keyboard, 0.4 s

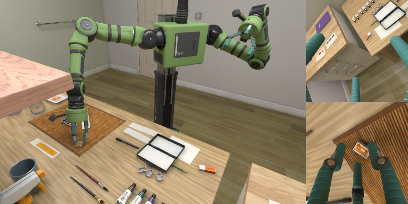R -330 535 577, -2 94 -34, -84 17 51, 40. L 359 156 732, -55 49 -67, -68 19 70, 102. Camera 1322, 0 51 86, 100 -1 0

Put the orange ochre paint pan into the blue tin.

R> f9 s3
